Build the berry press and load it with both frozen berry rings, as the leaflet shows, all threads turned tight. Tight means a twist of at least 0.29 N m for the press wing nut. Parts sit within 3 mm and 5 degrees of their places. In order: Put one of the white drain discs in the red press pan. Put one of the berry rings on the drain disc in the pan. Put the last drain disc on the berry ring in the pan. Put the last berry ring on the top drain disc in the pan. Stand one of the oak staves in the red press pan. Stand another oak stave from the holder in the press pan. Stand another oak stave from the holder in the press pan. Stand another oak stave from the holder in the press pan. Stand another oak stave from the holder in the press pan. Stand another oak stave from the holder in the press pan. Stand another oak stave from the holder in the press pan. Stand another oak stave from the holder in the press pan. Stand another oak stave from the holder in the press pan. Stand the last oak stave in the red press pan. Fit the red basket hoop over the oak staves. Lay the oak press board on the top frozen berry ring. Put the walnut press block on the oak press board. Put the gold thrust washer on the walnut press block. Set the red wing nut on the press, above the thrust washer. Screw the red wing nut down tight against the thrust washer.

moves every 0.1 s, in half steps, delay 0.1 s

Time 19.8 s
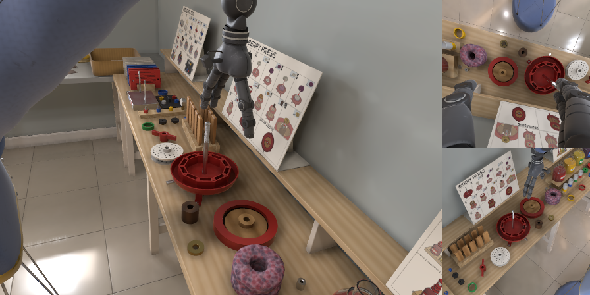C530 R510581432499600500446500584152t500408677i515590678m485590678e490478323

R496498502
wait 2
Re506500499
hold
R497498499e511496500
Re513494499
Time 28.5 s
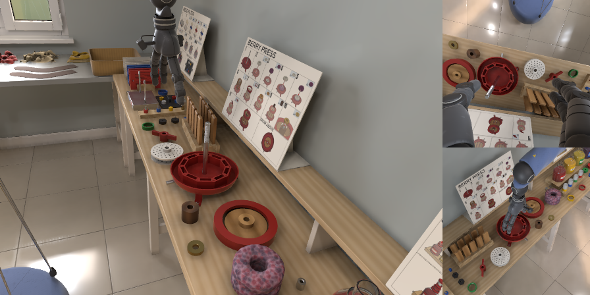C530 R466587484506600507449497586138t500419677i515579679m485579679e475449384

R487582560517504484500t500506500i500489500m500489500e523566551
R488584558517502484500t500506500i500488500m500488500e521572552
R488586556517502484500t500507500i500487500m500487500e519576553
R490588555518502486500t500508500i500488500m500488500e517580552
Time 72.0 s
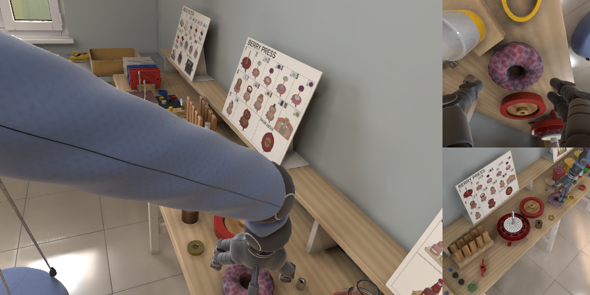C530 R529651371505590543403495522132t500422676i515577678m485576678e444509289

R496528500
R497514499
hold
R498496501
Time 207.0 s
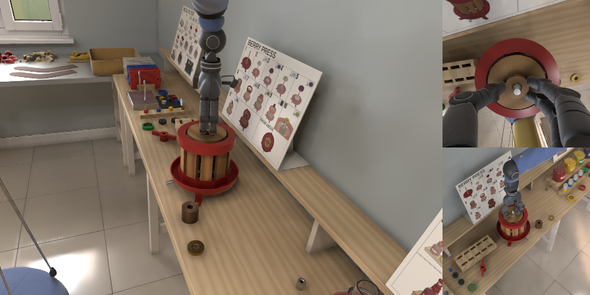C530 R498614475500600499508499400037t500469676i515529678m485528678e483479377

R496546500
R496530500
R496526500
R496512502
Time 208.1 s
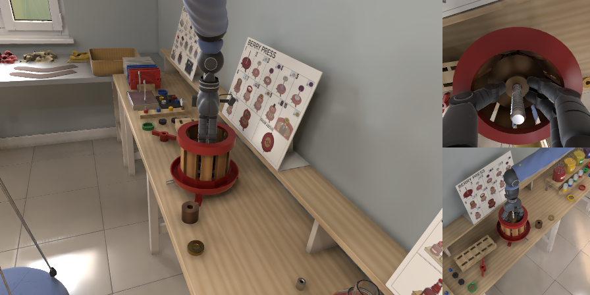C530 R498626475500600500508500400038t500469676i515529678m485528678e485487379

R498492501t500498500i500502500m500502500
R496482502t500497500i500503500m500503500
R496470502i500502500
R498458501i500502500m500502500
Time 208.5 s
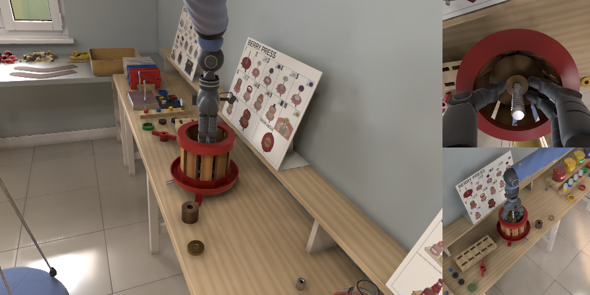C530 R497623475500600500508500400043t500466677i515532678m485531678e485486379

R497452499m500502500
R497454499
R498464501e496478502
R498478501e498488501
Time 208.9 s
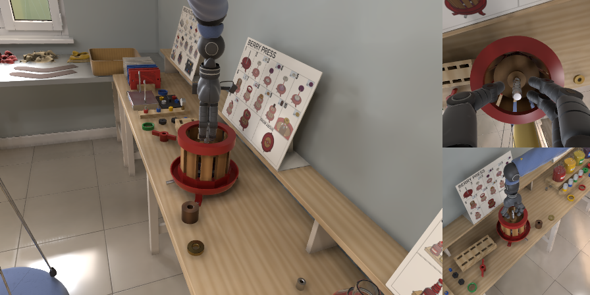C530 R498615474501600500508500400045t500465677i515533678m485533678e484482377

R496492502
hold
hold
R497470499499510498500t500496500i500504500m500504500
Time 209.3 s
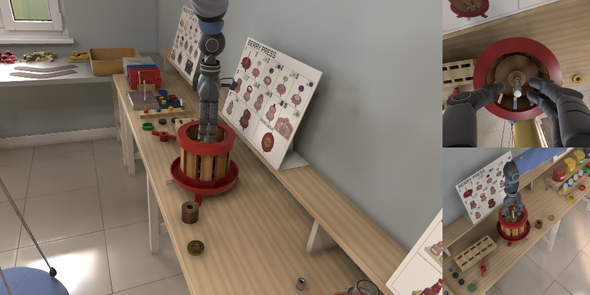C530 R498613475500600500508500400046t500465677i515533678m485533678e483480377

R495440494499522498500t500491500i500509500m500509500
R493416479500538500500
R488416459501552502500e487472442
R485444432500560500500e485486423
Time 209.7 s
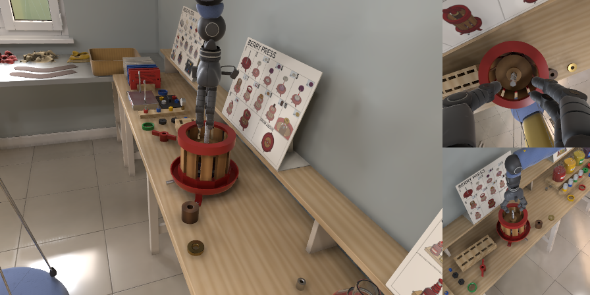C530 R497603472501600500492500400059t500458677i515540678m485540678e482475372

R482482410500560500500e485510412
R481520403499552503500e486530410
R480540406499544503500e486538414
R480554410498540501500e485544417
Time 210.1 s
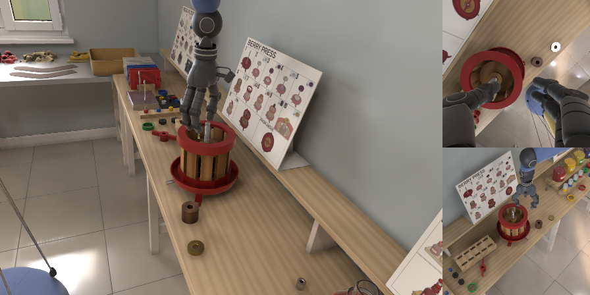C530 R494599452500600500448500414063t500457677i515542678m485542678e478475354

R480558417500538500500e483548422
R480568421500540500500e482550431
R482576431500540500500e485550447
R488588453500534500500e493552466
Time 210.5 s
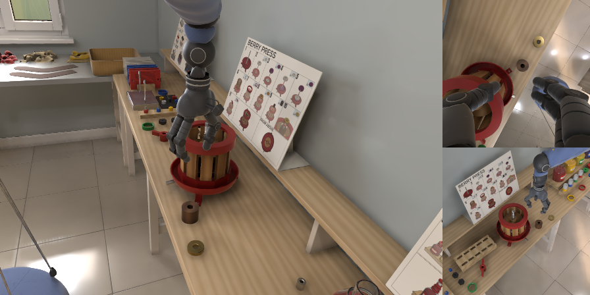C530 R490613435500600500425500434063t500457677i515542678m485542678e475484337

R492596473500526500500e502552490
R495600489500514500500
R497598499
R498578501
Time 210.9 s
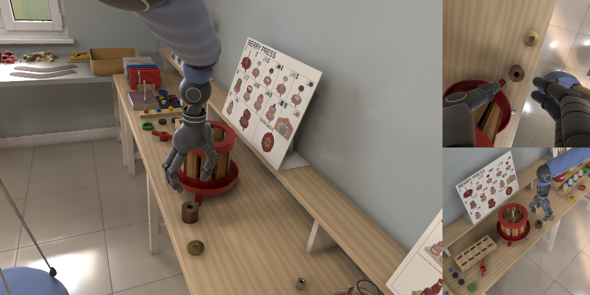C530 R489632429499600500416499446063t500457677i515542678m485542678e475495335

R497552499
R496524500501500497500
hold
hold
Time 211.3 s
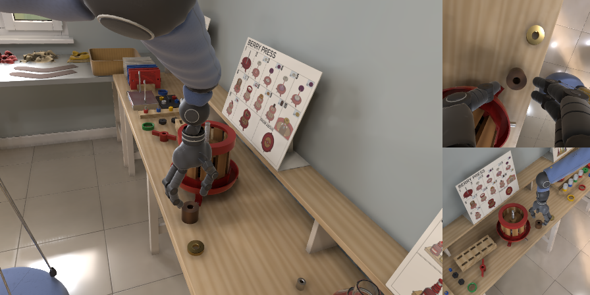C530 R489645429500600500415500447063t500457677i515542678m485542678e476502337

hold
hold
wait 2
R500516500e503520501
R501532497
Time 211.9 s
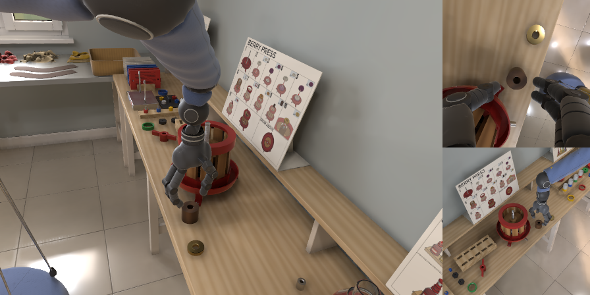C530 R489645429500600500416500446063t500457677i515542678m485542678e476502337

R501540497e499544503
R499538498
R497534499
R496524502
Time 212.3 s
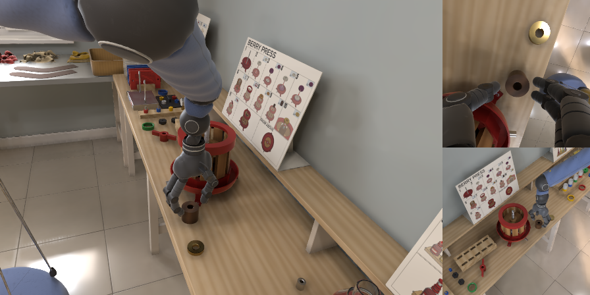C530 R490654429500600500416500446063t500457677i515542678m485542678e477509338

R496512502
hold
R497498499
hold
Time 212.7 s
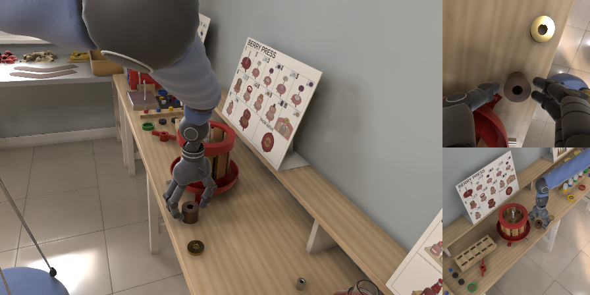C530 R490657429500600500416500446063t500457677i515542678m485542678e477511339

hold
hold
Rt500505500i500495500m500495500
hold
Rt500505500i500495500
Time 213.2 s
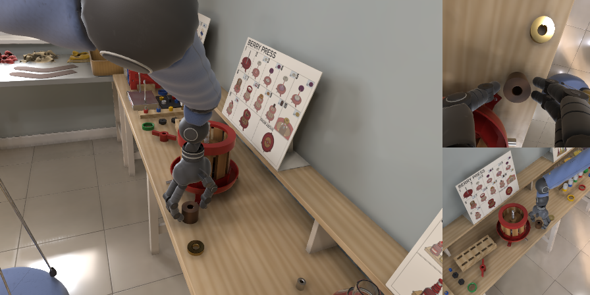C530 R490657429500600500416500446062t500457677i515541678m485542678e477512338

Rt500505500i500495500m500495500
Rt500505500i500495500m500495500
Rt500505500i500495500m500495500
Rt500505500i500495500m500495500
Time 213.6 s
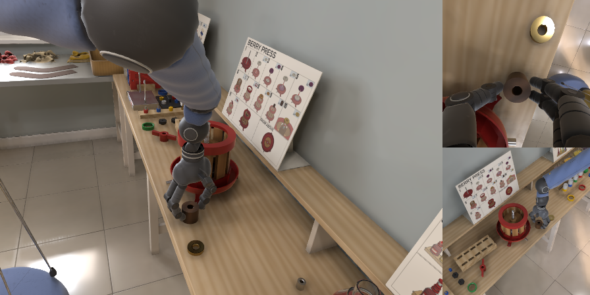C530 R490657429500600500416500446049t500464677i515535678m485535678e477512338

Rt500501500i500495500m500495500
Rt500502500i500498500m500499500
Rt500507498i500496499m500496499
Rt500512497i500493498m500494498
Rt500513496i500491497m500492498
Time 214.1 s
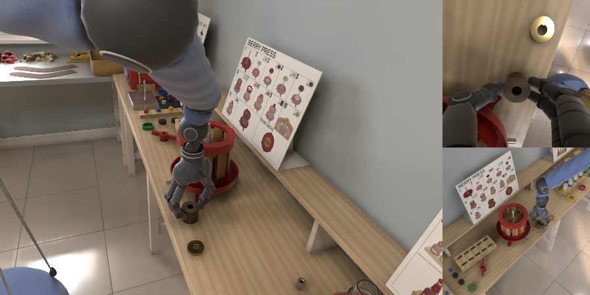C530 R490657429500600500416500446044t500466677i515532679m485532678e477511338

Rt500513497i500490498m500491498
hold
Ri500490498
hold
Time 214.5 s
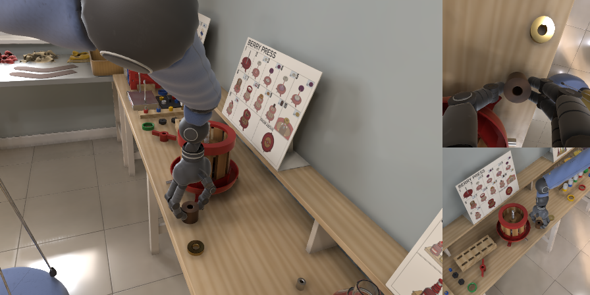C530 R490657429500600500416500446042t500468676i515532678m485532678e477512338

hold
R498476501
R498456501
R498440501
R497432503e498466490
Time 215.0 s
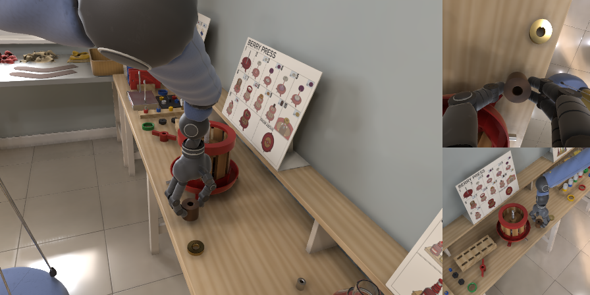C530 R490653429500600500415500447042t500468677i515532678m485532678e476510337

R497418508498500501500
R499402512498498501500
R501396517
R501396522e498456501
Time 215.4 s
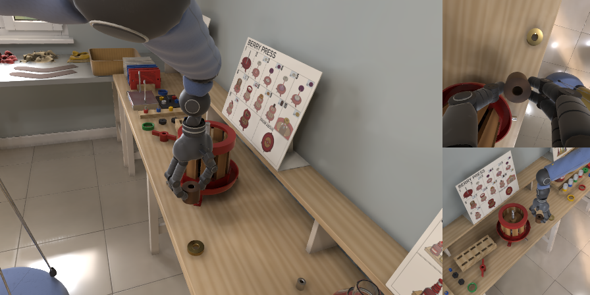C530 R490636430500600500416501446042t500468677i515532678m485532678e475501334

R503398531498498501500e504452518
R506400543e507452525
R507406554e511460539
R508412562e513454549
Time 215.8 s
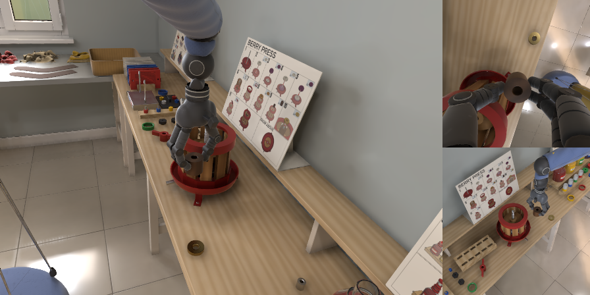C530 R491615436500600500417501445042t500468677i515532678m485532678e475491336

R510422572498498501500e514436566
R512428580e514434575
R512436586500498500500e512446582
R511446589e509442588
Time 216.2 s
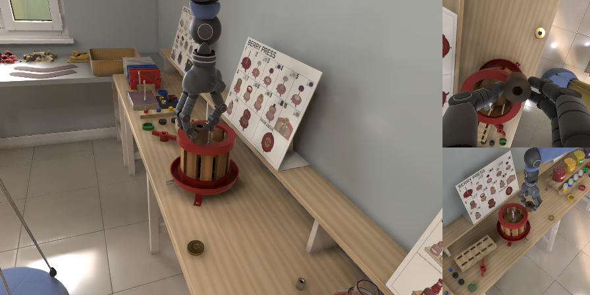C530 R494598451500600500417500444042t500468677i515532678m485532678e478478349

R513458593500498500500e508450593
R514474590e509474590
R509504564
R504524533
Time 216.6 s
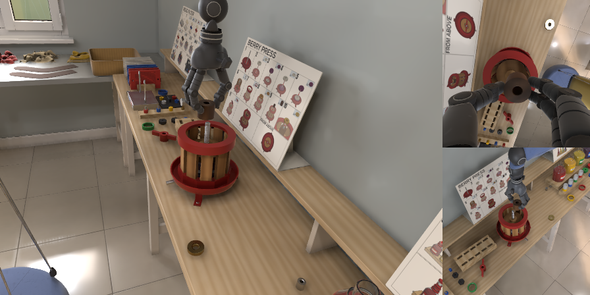C530 R497590470500600499418499443042t500468677i515532678m485532678e480468369

R500518509502498499500
hold
hold
hold
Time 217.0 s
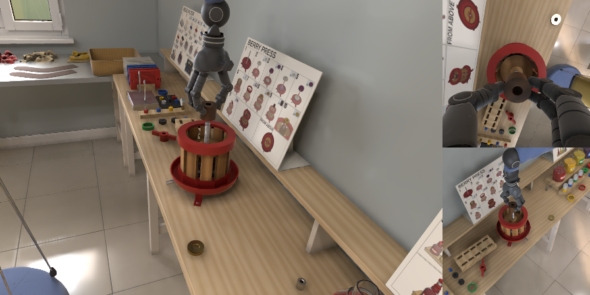C530 R498594474500600500418499443042t500468677i515532678m485532678e481470373

hold
hold
hold
hold
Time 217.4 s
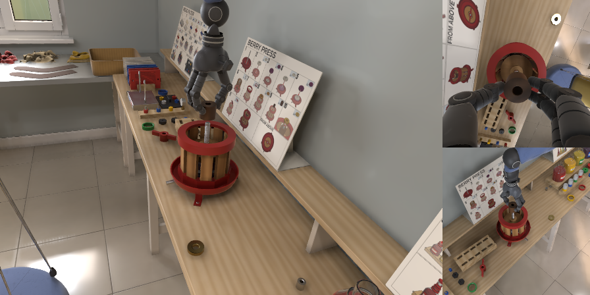C530 R498594475500600500418500442042t500468677i515532678m485532678e481470373

R496498500
hold
hold
R496498502
hold
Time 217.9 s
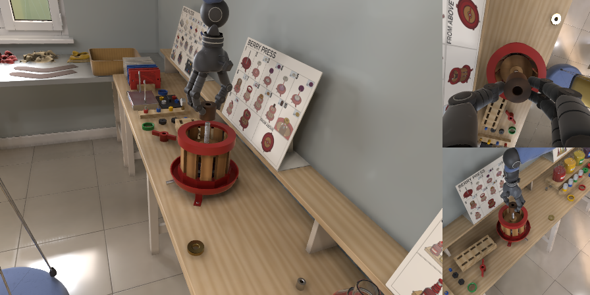C530 R498594474500600500418500442042t500468677i515532678m485532678e481470373

hold
hold
R498506501
R500516500
R500522500
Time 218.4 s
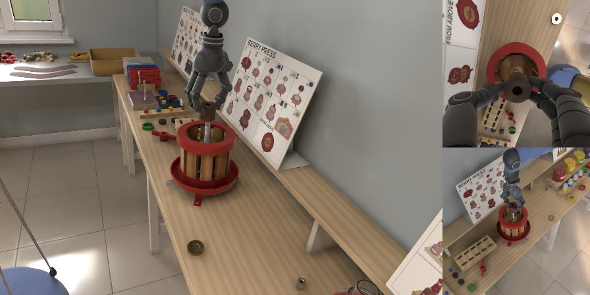C530 R498595474500600500418500442042t500468677i515532678m485532678e481471373

R499522503499500498500
R496528502
R496536502
R497550499e508530512
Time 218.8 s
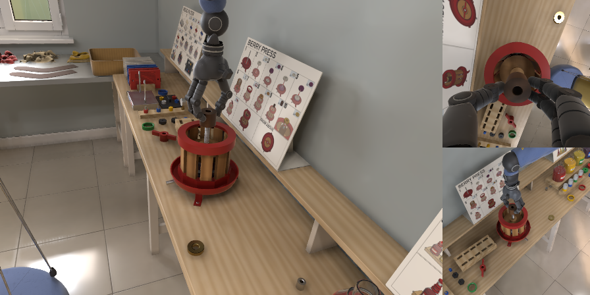C530 R498601475500600499418500442042t500468677i515532678m485532678e482474375

R497556499e508532512
R496550500
R496538500
R496526502
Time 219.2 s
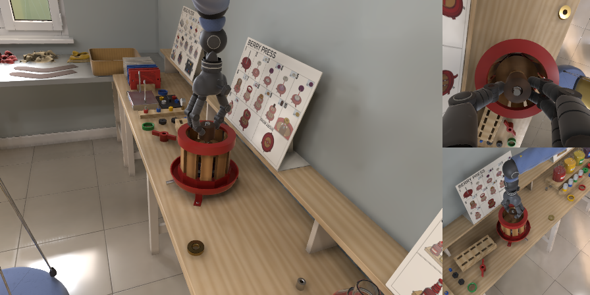C530 R498612474500600499418500442042t500468677i515532678m485532678e483480377

R496522502500500500500
R498512501
hold
hold
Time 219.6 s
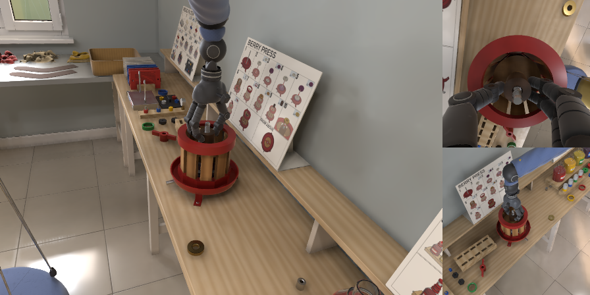C530 R498618475500600499418499443042t500468676i515532678m485532678e484483378

R496498500
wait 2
Rt500509498i500492498m500493498
R496496502t500503499i500497499m500497499
Rt500499500i500501500m500501500
R496492502t500498500i500502500m500502500
R497478499t500497500i500503500m500503500
R498458501t500496500i500504500m500504500
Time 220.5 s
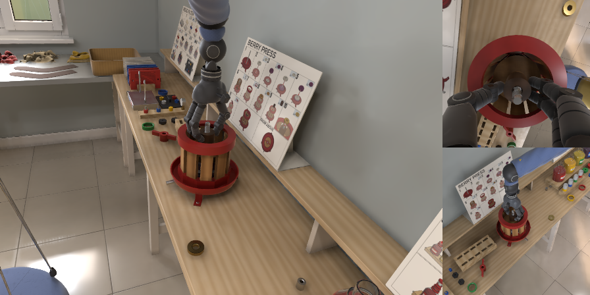C530 R498617475500600499418500443045t500466677i515533678m485534678e484483378

R498434501t500496500i500504500m500504500e493466490
R498418501m500502500e491456489
R496424502e491462491
R496444502
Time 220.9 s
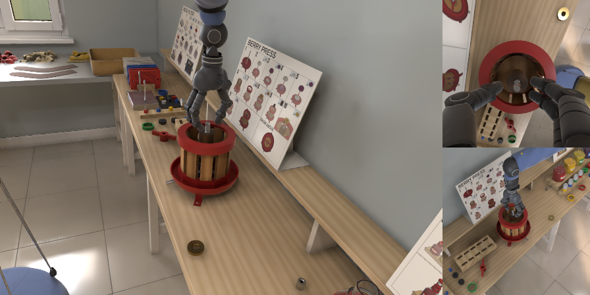C530 R498605475500600500418500442053t500462677i515537678m485537678e482476375

R498470501
hold
hold
hold
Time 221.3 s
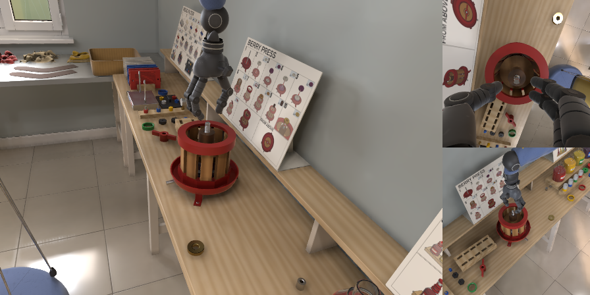C530 R498598474500600499418500443054t500461677i515538678m485537678e482472374

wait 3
R496496502
hold
R498496501
R498496501
hold
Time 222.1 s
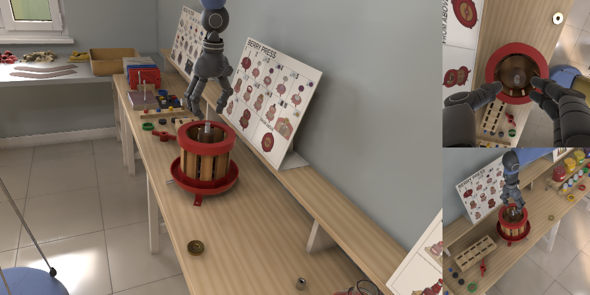C530 R498598475500600499418500443054t500461677i515538678m485537678e482472375

hold
Rt500497501i500502501m500503501
Rt500485504i500515503m500515504
Rt500470505i500528503m500534504
Rt500455500i500544500m500540501
Rt500462496i500540496m500538496
